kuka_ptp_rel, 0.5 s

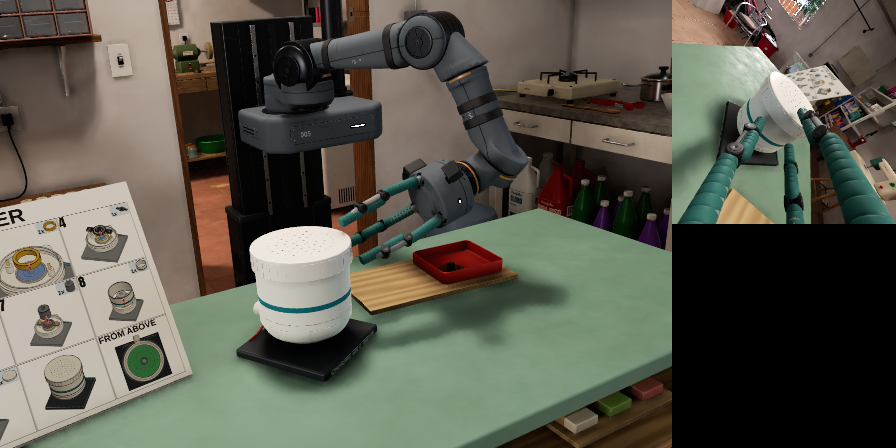R joints 14 -38 73 82 -94 104 -144, 587 -154 152, -1 -97 -26, 0 -26 97, 58. Torso joints 860. Camera 1381 -588 499, -84 43 -33, 47 88 -6

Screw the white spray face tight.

PTP_REL {A1 11.86, A2 -7.80, A3 -22.96, A4 8.90, A5 19.26, A6 -18.63, A7 10.19}
GRIP(109.9)
